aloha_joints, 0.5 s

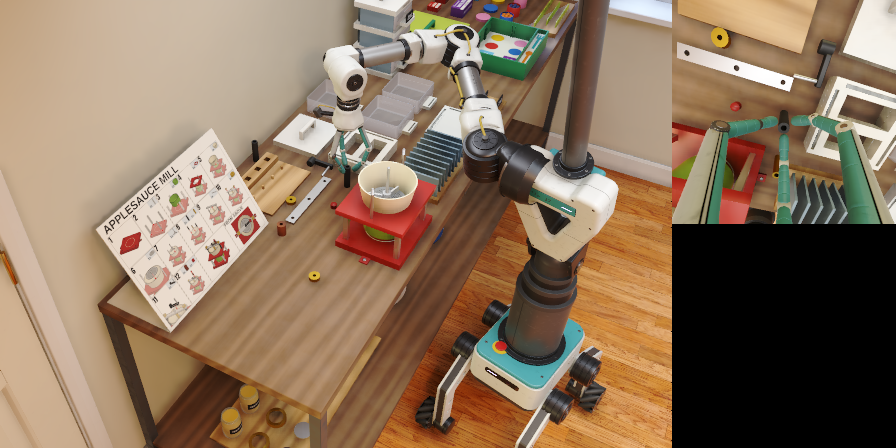R joints 91 140 -72 116 -76 93 -21, 181 -577 850, 0 1 -100, -100 1 0, 24, tips 0 -18 200, 16 10 199, -16 9 199. Torso joints 155. Base. Camera 1379 442 2119, -54 -48 -69, -67 75 0
[1.593, 2.439, -1.250, 2.019, -1.328, 1.623, -0.374, 0.14, 0.000, -0.018, 0.200, 0.016, 0.010, 0.199, -0.016, 0.009, 0.199, 0.155, 0.000, 0.000, 0.000]

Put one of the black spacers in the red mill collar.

[1.596, 2.440, -1.259, 2.021, -1.333, 1.615, -0.374, 0.00, 0.000, -0.012, 0.200, 0.012, 0.007, 0.199, -0.010, 0.006, 0.199, 0.155, 0.000, 0.000, 0.000]
